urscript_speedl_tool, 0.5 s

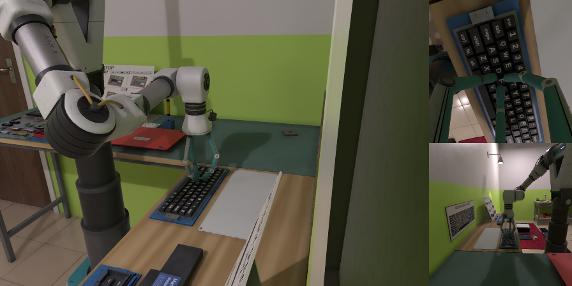R -58 449 865, 0 100 0, 43 0 -90, 14, tips 0 -14 199, 11 7 199, -12 7 199. Base. Camera 474, -1 37 93, 100 3 0

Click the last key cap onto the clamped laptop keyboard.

speedl(in_tool([0.000, 0.000, 0.000, 0.00, 0.00, 0.00]), a=5)
rq_move(227)
set_thumb([0.000, -0.012, 0.002])
set_index([0.010, 0.007, 0.003])
set_middle([-0.007, 0.005, 0.002])
set_base([0.000, 0.000, 0.000])
